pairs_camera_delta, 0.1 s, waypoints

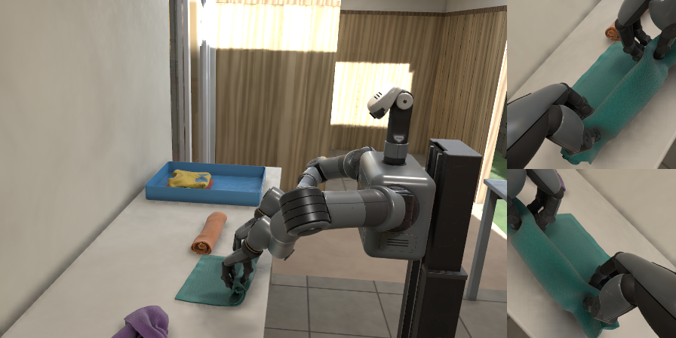R -19 301 1532, 6 96 29, -99 8 -8, 6, tips 17 39 122, 25 61 124, 6 62 124, -13 58 122. L -43 351 1370, 7 96 28, 90 6 -43, 6, tips 17 -38 122, 25 -61 124, 6 -61 124, -13 -56 121. Base. Camera 1605, 3 -95 -30

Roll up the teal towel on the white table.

R: position x=+5 y=-1 z=-1 rotation rx=-0.8 ry=+1.3 rz=-4.4 grip=-6 thumb thumb_x=+4 thumb_y=+28 thumb_z=-14 index index_x=-2 index_y=-18 index_z=-7 middle middle_x=+0 middle_y=-10 middle_z=-4 ring ring_x=+0 ring_y=-1 ring_z=-1 | L: position x=+4 y=-1 z=+0 rotation rx=-0.8 ry=+1.4 rz=-4.5 grip=-6 thumb thumb_x=+4 thumb_y=-30 thumb_z=-14 index index_x=-1 index_y=+15 index_z=-6 middle middle_x=+0 middle_y=+10 middle_z=-4 ring ring_x=+0 ring_y=+0 ring_z=+0 | base forward=+0 left=+0 turn_left=+0.0
